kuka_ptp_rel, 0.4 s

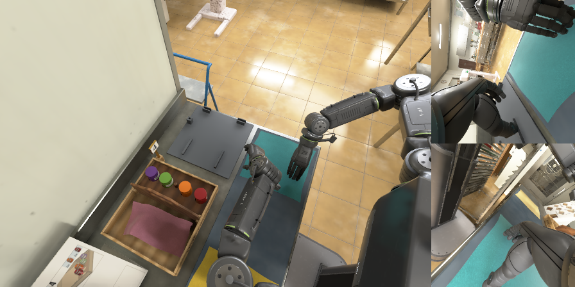R joints 68 84 -94 125 109 -52 -70, 321 -251 29, 0 0 -100, -9 100 0, 81, tips 12 -11 103, 18 89 104, 3 89 105, -11 90 102, -23 88 86. L joints 85 11 -96 98 48 -48 9, 504 -143 111, 50 2 -87, -9 100 -3, 50, tips 13 -8 104, 18 -70 105, 3 -71 105, -11 -71 102, -23 -73 92. Torso joints 757. Base. Camera 391 239 857, 29 -44 -85, -86 -51 -3

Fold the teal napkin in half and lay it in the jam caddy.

R: PTP_REL {A1 -0.79, A2 -0.54, A3 -0.39, A4 -0.74, A5 -0.30, A6 0.83, A7 -0.63}
R: GRIP(80.2)
L: GRIP(50.2)
